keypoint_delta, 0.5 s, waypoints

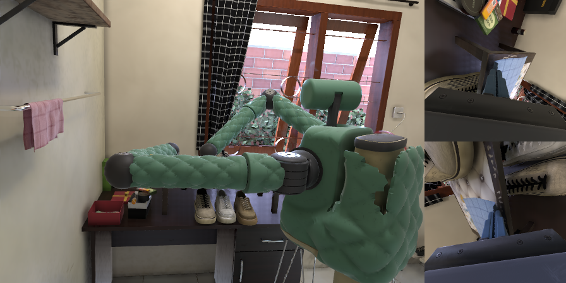R -21 477 1578, -11 71 70, 11 71 -70, 2. L -206 477 1548, -11 71 70, -12 -71 70, 2. Base. Camera 1457, 1 19 98, 100 -6 0

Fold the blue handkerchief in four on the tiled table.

R509491435500505496500498502 L510491434502506495501500501 B500500500
